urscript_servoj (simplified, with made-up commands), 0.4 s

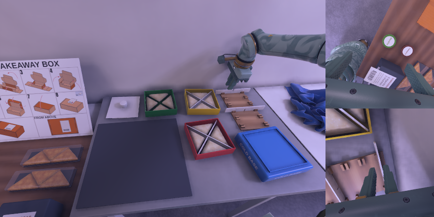R joints 116 59 -122 68 -101 76 -90, 594 -513 63, 17 -5 -98, 95 -26 18, 16. L joints 127 108 -98 138 148 -135 -9, 286 429 155, -1 -1 -100, 100 0 -1, 110. Torso joints 235. Base. Head -21 46. Camera 187 -29 471, 66 -25 -71, -35 -94 0
right: servoj([2.0235, 1.0337, -2.1268, 1.1819, -1.7569, 1.3263, -1.5732])
right: rq_move(219)
left: servoj([2.2225, 1.8901, -1.7091, 2.4036, 2.5785, -2.3619, -0.1492])
left: rq_move(0)
set_torso([0.235])
set_base([0.000, 0.000, 0.0000])
set_head([-0.3583, 0.7952])

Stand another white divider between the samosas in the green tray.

right: servoj([2.0191, 1.0335, -2.1253, 1.1722, -1.7558, 1.3219, -1.5794])
set_head([-0.3555, 0.7953])
